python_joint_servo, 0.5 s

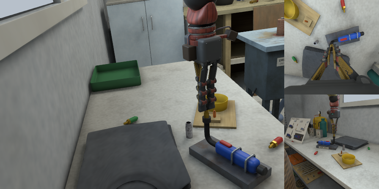R joints 6 31 25 76 0 49 1, 691 -68 944, -1 -1 -100, 11 99 -1, 7. Torso joints 250. Camera 1091 444 1264, -37 -84 -40, -89 45 -12
arm.servo_j([0.100, 0.535, 0.431, 1.323, -0.008, 0.853, 0.013])
arm.gripper.move(0.007)
torso.move(0.250)

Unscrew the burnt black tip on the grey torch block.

arm.servo_j([0.092, 0.525, 0.436, 1.329, -0.005, 0.849, -1.148])
arm.gripper.move(0.000)
